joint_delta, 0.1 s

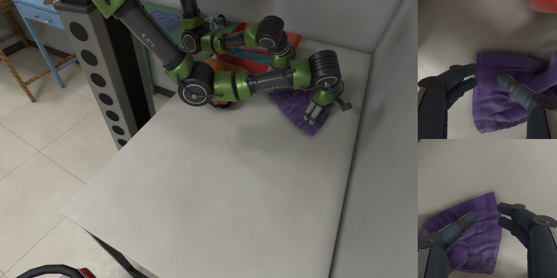R joints -11 30 79 25 -75 143, 678 -52 70, 2 3 -100, -65 -76 -3, 28, tips 0 -23 145, 12 22 146, -12 22 147. L joints -23 9 109 -37 -94 -128, 527 107 67, 4 2 -100, 77 64 5, 28, tips 0 23 145, 12 -22 147, -12 -22 146. Torso joints 581. Base. Camera 509 -736 659, -20 62 -76, 95 30 0

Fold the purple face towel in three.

R501501498504497493501t500500500i500500500m500500500 L499497501499504500501t500499500i500500500m500499501 B500500500
